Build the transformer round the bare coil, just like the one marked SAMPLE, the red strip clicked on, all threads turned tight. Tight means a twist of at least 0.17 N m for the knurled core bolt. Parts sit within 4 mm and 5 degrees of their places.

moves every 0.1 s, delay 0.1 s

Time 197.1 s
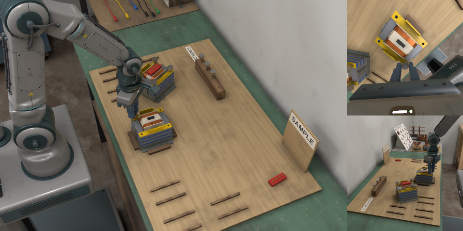C549 R467756477500600500445500417020e415632446

R500499500501565500500
R500499500500565500500
R500499500500564500500
R500499500500564500500
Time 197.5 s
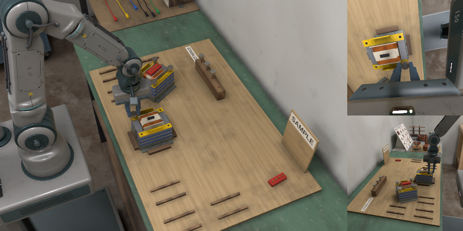C549 R467756477500600500400500492020e415632446

R500499500500564500500
R500499500500565500500
R500499500500565500500
R500499500501564500500
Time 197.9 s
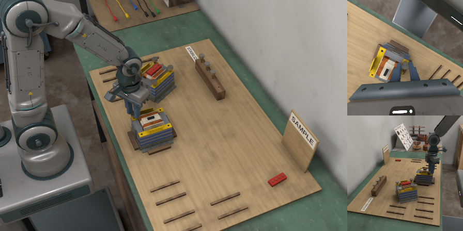C549 R467756477500600500432500573020e415632447

R500499500501564500500
R500499500500564500500
R500499500500565500500
R500499500501565500500
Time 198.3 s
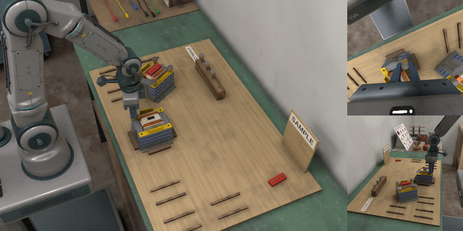C549 R467756477500600499514500599020e414632447

R500499500501564500500
R500499500501564500500
R500499500500564500500
R500499500500565500500
